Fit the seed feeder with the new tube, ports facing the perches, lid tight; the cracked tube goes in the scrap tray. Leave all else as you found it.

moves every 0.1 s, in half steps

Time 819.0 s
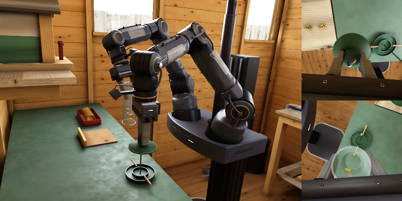C516 R487559471538590478444504417057e509493547 L499578410501600500470500595032e541501474

R529478468489472493500
R521482477491480494500
R515488486493486497500
R508494495
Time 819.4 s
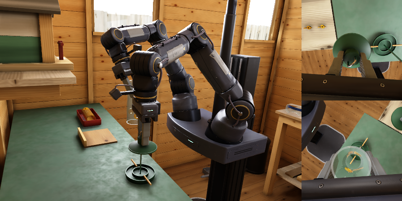C516 R491556465545587480458500409057e507496543 L499578410501600500470500595032e541501474

hold
hold
hold
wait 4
R505498497
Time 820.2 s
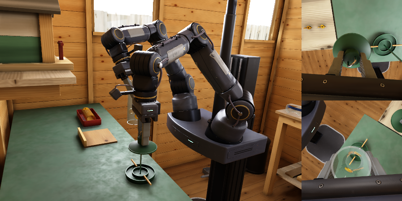C516 R492556465545587479459500409057e507496543 L499578410501600500469500595032e541501474

R510498489500502500500
R520498476500504500500
R528500466500504500500
R533512458500504500500
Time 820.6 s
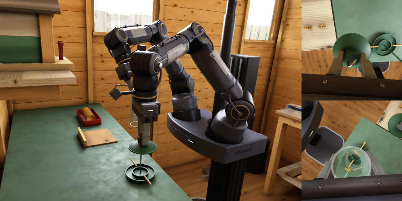C516 R495556460545587479457500410057e508496540 L499578410501600500469500595032e541501474

R531526459500506500500
R525548468
R516568481498504501500
R509592492
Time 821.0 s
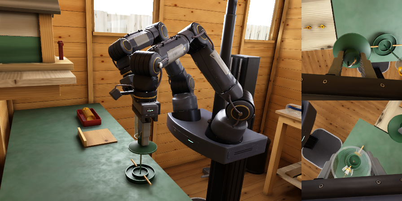C516 R500568453544587477454500411057e508498535 L499578410501600500470500595032e541501474

R504602500
R501608502
R499606503
R501598502500500500500
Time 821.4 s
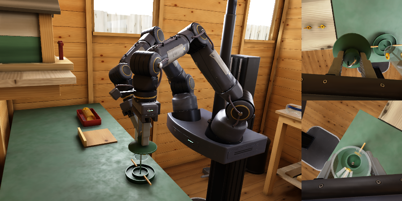C516 R500587453544587477454500411057e504503531 L499578410501600500470500595032e541501474

R502582503
R502560503
R501540502
R500518500
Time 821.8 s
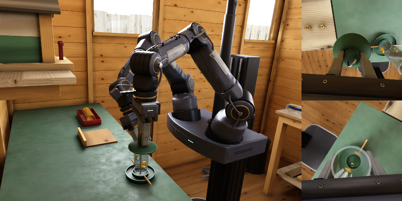C516 R500602453544587477454500411057e501508528 L499578410501600500469500595032e541501474

R501504502
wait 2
R501498502
R501500502
R501502502
